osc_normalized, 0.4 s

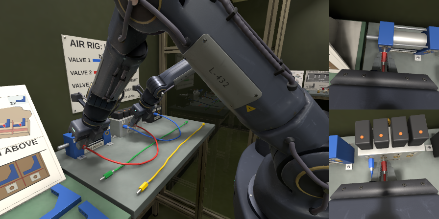R 642 -13 60, 59 0 -80, 0 -100 0, 13. L 645 241 60, 59 0 -81, 0 -100 0, 13. Base. Camera 141 531 320, 50 -83 -26, -85 -52 1

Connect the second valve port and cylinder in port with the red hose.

[0.053, 0.001, 0.002, 0.000, 0.000, 0.000, 0.99, 0.051, -0.003, 0.000, 0.000, 0.000, 0.000, 0.99, 0.000, 0.000, 0.000]
